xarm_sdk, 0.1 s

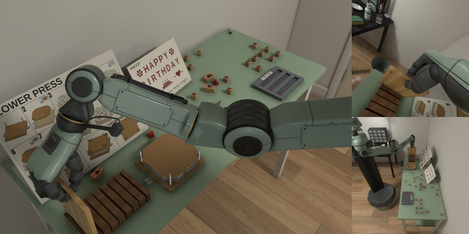R 44 788 194, 0 0 -100, -76 65 0, 6, tips 20 40 149, 27 65 150, 5 65 150, -17 64 146. Base. Camera -359 512 823, 72 4 -69, 5 -100 -1
arm.set_servo_cartesian([44.3, 787.8, 193.6, -180.0, 0.2, -130.6])
arm.set_gripper_position(44)
arm.move_thumb(19.7, 39.9, 148.7)
arm.move_index(27.4, 64.8, 149.7)
arm.move_middle(5.4, 65.0, 149.5)
arm.move_ring(-16.7, 64.4, 146.1)
base.move(0.0, 0.0, 0.0)

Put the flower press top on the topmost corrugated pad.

arm.set_servo_cartesian([46.1, 783.8, 214.9, -176.9, 4.3, -128.2])
arm.set_gripper_position(0)
arm.move_thumb(23.4, 74.0, 134.5)
arm.move_index(26.3, 48.5, 142.4)
arm.move_middle(6.0, 55.3, 144.6)
arm.move_ring(-15.6, 57.8, 143.6)
